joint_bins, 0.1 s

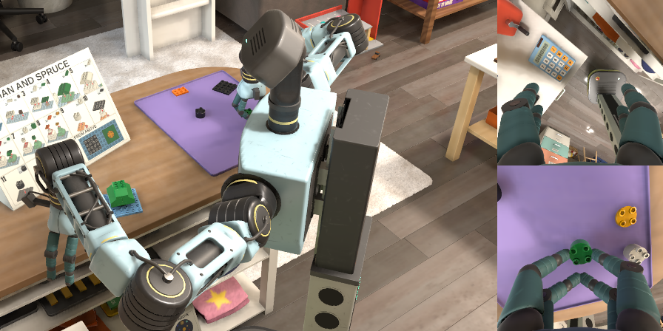R joints 64 114 -91 109 -88 64 -40, 263 -554 51, 0 0 -100, -82 -57 0, 24, tips 19 -19 130, 19 21 131, -19 5 125, -19 -5 125. L joints 151 76 -129 120 112 -102 131, 369 323 287, 0 0 -100, 0 -100 0, 112, tips 19 66 131, 19 -66 131, -19 -66 131, -19 66 131. Torso joints 639. Base. Camera -160 1095 1231, 19 -75 -63, -96 -27 3

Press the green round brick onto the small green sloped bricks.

129 127 139 138 128 138 142 22 128 128 128 128 128 128 128 128 128 128 128 128 128 128 128 128 128 128 128 255 128 128 128 128 128 128 128 128 128 128 128 128 128 128 128 128
